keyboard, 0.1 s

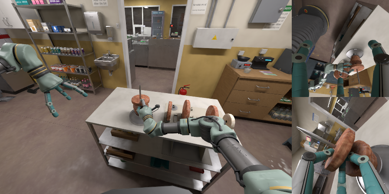R -28 475 594, -26 4 97, 4 100 -3, 14, tips 0 -25 145, 4 9 143, -5 9 141. L -374 317 411, 37 93 1, -63 25 73, 142, tips 0 82 147, 71 -41 147, -71 -41 147. Base. Camera 649, 0 57 82, 100 0 0

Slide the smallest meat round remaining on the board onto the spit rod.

R> f1 z7
